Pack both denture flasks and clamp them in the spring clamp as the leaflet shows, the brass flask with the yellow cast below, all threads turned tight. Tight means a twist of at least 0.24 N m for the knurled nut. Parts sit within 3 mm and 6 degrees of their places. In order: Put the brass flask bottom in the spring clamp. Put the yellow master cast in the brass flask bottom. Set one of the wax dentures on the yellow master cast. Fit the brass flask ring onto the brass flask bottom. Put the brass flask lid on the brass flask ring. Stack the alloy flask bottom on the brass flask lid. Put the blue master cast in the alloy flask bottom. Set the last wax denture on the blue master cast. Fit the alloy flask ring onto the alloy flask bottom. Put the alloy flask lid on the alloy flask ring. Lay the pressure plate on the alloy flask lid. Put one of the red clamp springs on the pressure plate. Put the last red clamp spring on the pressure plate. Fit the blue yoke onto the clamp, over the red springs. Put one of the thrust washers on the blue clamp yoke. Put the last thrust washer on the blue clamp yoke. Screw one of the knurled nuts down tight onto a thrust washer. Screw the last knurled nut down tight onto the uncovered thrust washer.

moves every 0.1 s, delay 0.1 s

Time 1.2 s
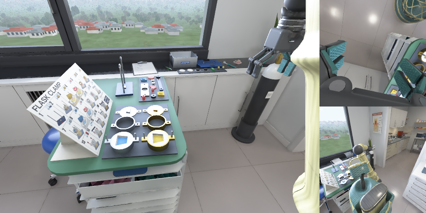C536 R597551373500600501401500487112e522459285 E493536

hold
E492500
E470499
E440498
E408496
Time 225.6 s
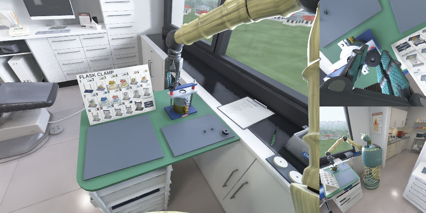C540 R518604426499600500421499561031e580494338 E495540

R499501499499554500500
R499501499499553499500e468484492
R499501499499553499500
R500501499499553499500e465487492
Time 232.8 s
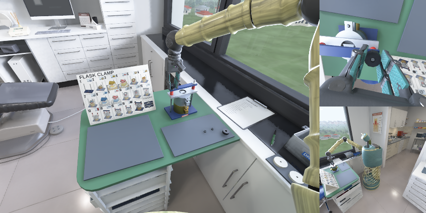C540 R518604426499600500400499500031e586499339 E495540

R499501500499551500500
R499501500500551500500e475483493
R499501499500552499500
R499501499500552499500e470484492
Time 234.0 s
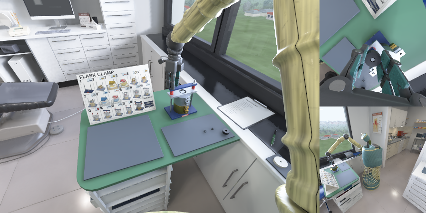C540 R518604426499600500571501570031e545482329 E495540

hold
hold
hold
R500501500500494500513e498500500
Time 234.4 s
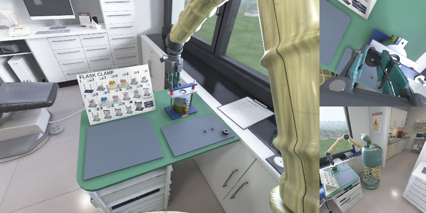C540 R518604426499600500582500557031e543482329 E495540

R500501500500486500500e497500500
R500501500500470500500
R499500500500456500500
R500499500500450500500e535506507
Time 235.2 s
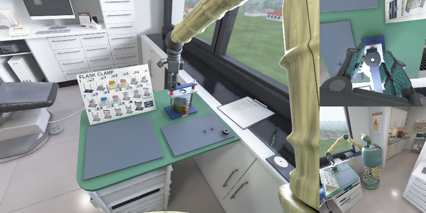C540 R518605426500600500475500597044e563486333 E495540

R500499499500449501500
R500500500500449500500e532516509
R499500500500449500500
R499500500500450500500e528518509
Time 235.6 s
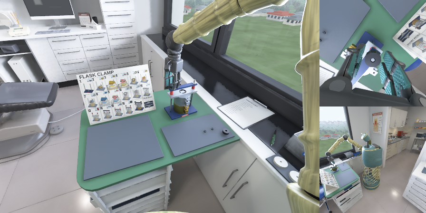C540 R518604426500600500419500559044e577492337 E495540

R500500499500450500500
R500500500500450500500
R499500500500449500500e523520508
R499500500500449500500
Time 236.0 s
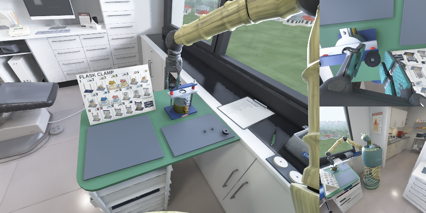C540 R518604426500600500401500485044e588501340 E495540

R500501500500449500500
R500500499500449500500e518519507
R499500499500450500500
R500500500500450500500e515519506
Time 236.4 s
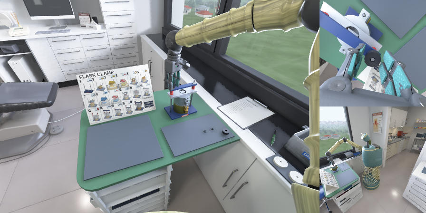C540 R518604426500600500441500419044e596509343 E495540

R500500500500449500500
R500500500500449500500e513518506
R499499500500449500500
R500500499500450500500e510517505
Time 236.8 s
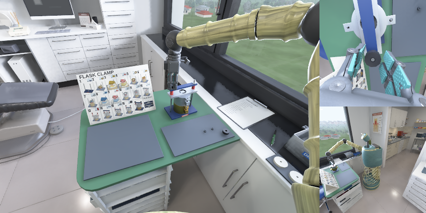C540 R518605426500600500516500401044e601517346 E495540

R499500499500450500500
R500500500500449500500e508515504
R499499500500449500500
R499501499500449500500e508516504
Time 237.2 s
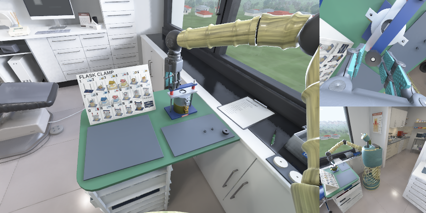C540 R518604426500600500581500441044e605523347 E495540

R499500500500453500500
R500500500500471500500
R500499500500490500500
hold
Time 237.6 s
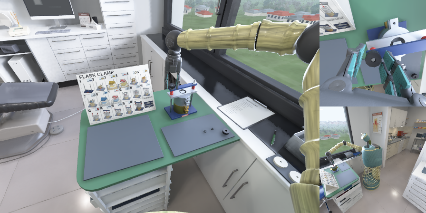C540 R518604426500600500600500492044e606526348 E495540

hold
R500500500500505500478
R500500500500511500500e500499500
R499500499500527500500
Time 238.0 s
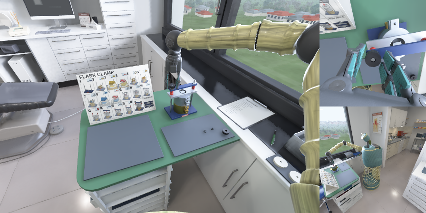C540 R518605426500600500599500485032e606526348 E495540

R499500499500544500500e495489497
R499500499500551500500
R499500499500552500500e492486496
R499500499500552500500
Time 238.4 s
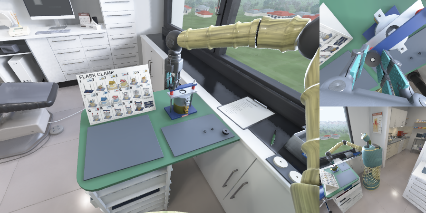C540 R518605426500600500571500430031e604520346 E495540

R499500499500552500500e491485496
R499500499500552500500
R499500499500551500500e489484496
R499500499500552500500
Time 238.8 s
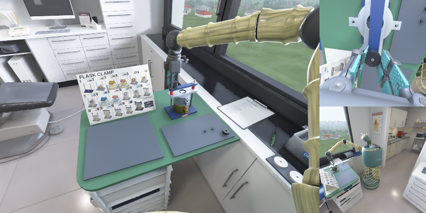C540 R518604426499600500499500400031e599513345 E495540

R499500499500552500500e486483495
R499500499500552500500
R499501499500552500500e483482495
R499501499499553500500
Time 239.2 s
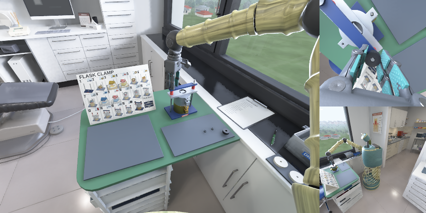C540 R518604426499600501428500431031e593505342 E495540

R499501499499553500500e480482495
R499501499499552500500
R499501499499552500500e478483494
R499501499499553500500
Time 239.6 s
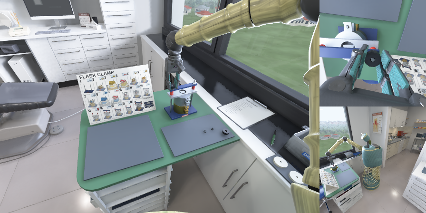C540 R518605426500600501400500504031e584497339 E495540

R499501499499550500500e475484493
R499501499499538500500
R499501499499525500500
R499501499500520500500
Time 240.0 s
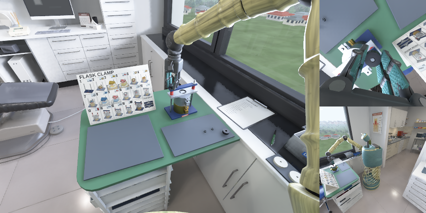C540 R518604426500600500422499562031e575491336 E495540

R499501499500519500500e491496498
R499501499500518500500
R499501499500518500500
R499501500499519500500
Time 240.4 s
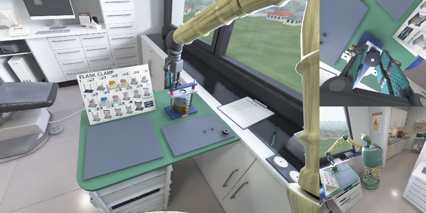C540 R518604426500600501440499580031e571489335 E495540

R499500500500498500500
hold
hold
hold
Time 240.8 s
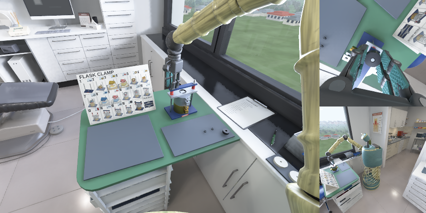C540 R517604426500600500441499581031e570489335 E495540

hold
R499500500500506500500
R499500500500512500500e496498499
R499500500500500500500
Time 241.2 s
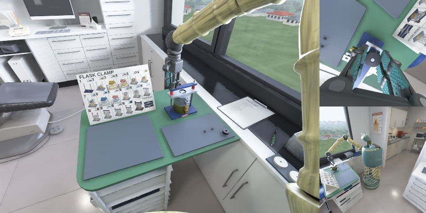C540 R518604426500600501443499582031e570489335 E495540

hold
hold
hold
hold
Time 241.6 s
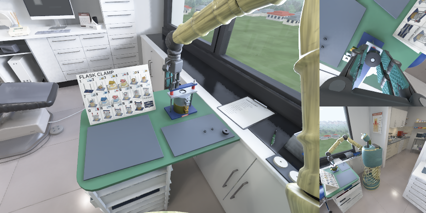C540 R518604426500600500442500582031e571489335 E495540

R500500500500499500520
hold
hold
hold
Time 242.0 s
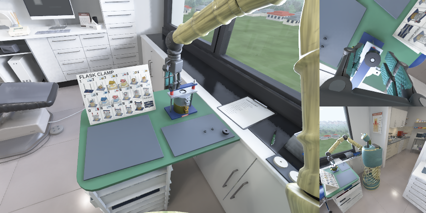C540 R518605426500600500442500581052e571489335 E495540

hold
hold
R499493500
R500486499
R501477499
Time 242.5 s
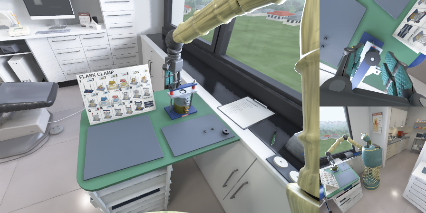C540 R518602426500600500441500581052e571488334 E495540

R504474497500499500500
R512480492500494500500
R523491487500487500500
R533503482500476500500
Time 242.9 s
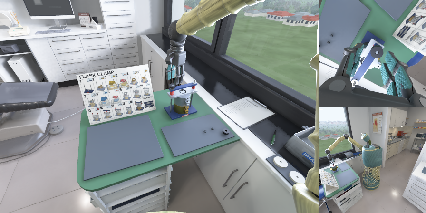C540 R523593423500600501434499575052e578484329 E495540

R539512479500466500500e552507490
R541518477499460500500e558514491
R541520477499459500500e557518490
R539523477500459500500e555520489
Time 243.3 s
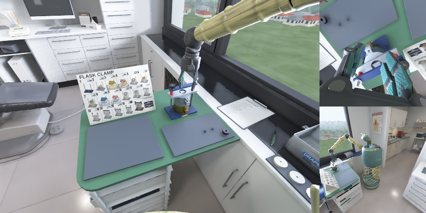C540 R541601413499600501403499526052e602489324 E495540

R539524477500459500500e553522488
R539525477500459499500e550524488
R538526477500458499500e549527486
R538527478500458499500e547529485
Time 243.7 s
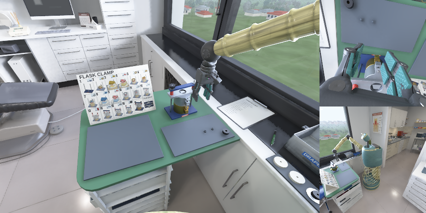C540 R559612403499600501407500463052e625500318 E495540

R538527478500458499500e544530484
R537527478499459499500e542530482
R537528478499459499500e540532481
R537529479500458500500e538532479
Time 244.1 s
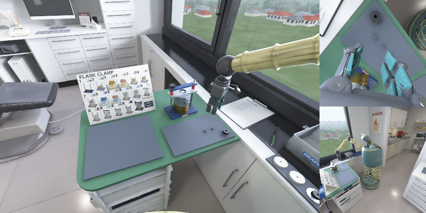C540 R576625393500600500448500415052e645514310 E495540

R536530479500459500500e535531478
R532528481500468499500e529528480
R527524484500477499500e523524482
R519518489500487499500
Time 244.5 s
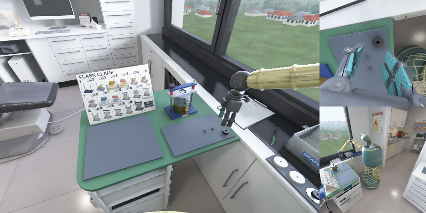C540 R590637385499600500496500400052e658526301 E495540

R511512493500495499500
R504506497
hold
hold
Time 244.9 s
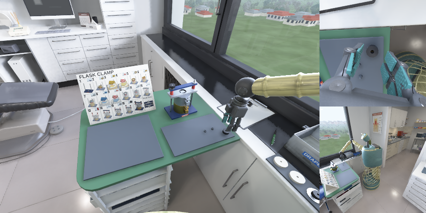C540 R593641383500600500500500400052e660528299 E495540

R499504500500498500497
R499509500500494500500
R499513500500490500500
R499515501500487500500
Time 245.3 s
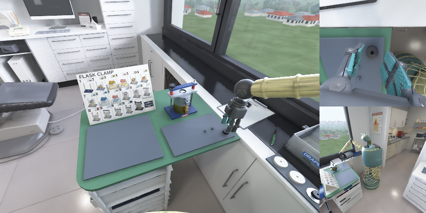C540 R593644383500600500509500400049e660530301 E495540

R499518500500489500500e500509507
R499519500500493500500e501509506
R500514500
R500508500
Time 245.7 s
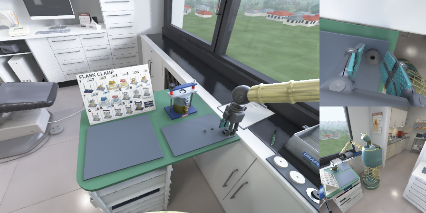C540 R593652384500600500521500402049e659533304 E495540

R499504500501500500500
hold
hold
hold
R500499499500500500479
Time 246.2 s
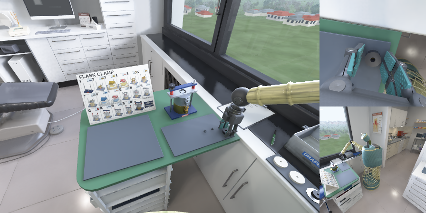C540 R593653384500600501521501402049e659533304 E495540

hold
hold
R499500500
hold
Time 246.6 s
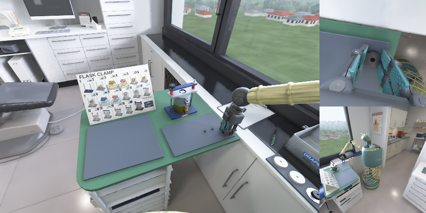C540 R593653383500600501521501402032e659533304 E495540

R499500500500500500493
hold
hold
R500493500
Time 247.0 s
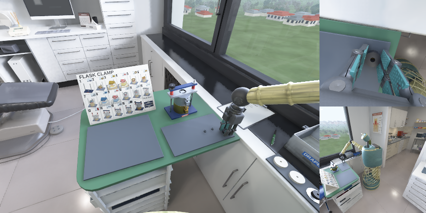C540 R593653384500600501521501402032e659533304 E495540

R499485501
R494474505500498500500
R489466512500496500500e494488501
R484462519499492499500e489486508
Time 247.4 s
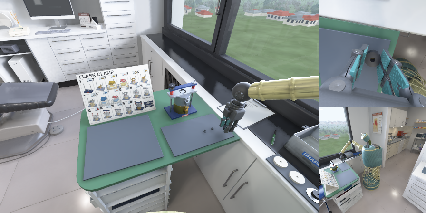C540 R590640387499600501525501403032e658529303 E495540

R480462524499487500500
R478465526500484500500
R478467527501482500500
R479469526500481500500
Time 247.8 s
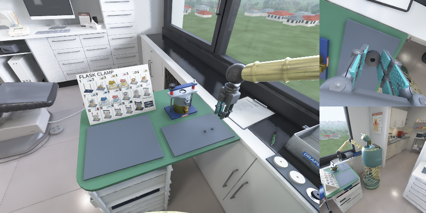C540 R582627398500600500546501411032e650522310 E495540

R478469526500481500500e482492518
R477470527500482500500
R478471527501482500500
R477471528501481500500
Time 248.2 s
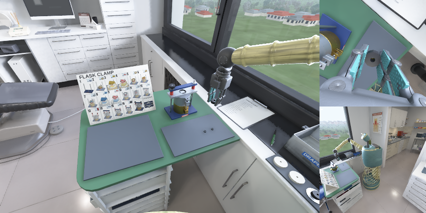C540 R572613410499600500569501428032e641518318 E495540

R476472528500482500500
R475473530500482500500e476497521
R475473530501482500500
R475475531501483500500
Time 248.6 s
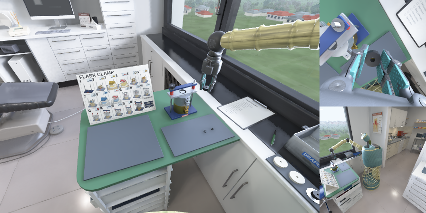C540 R562601422500600500587500450032e630516327 E495540

R473476533500486500500
R476485529500491500500
R481494522501495500500
R490502512e489505510
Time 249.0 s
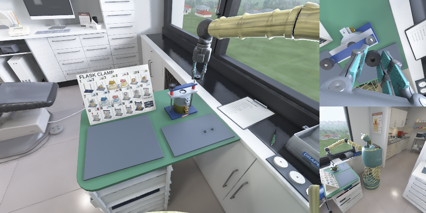C540 R552594435500600500593500464032e617515337 E495540

R496507505e497506505
R499507501e500504502
hold
hold
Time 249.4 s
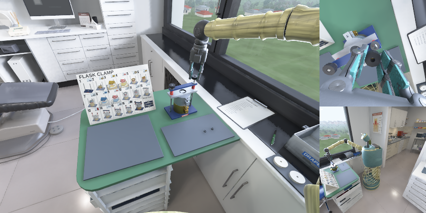C540 R550596437499600500594501465032e616517338 E495540

hold
hold
R501500501
R501500503
R501500504
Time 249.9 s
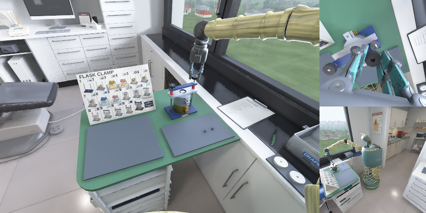C540 R551596437499600500593501464032e616517338 E495540

R501500504
R501500503
R502500503
R502501504
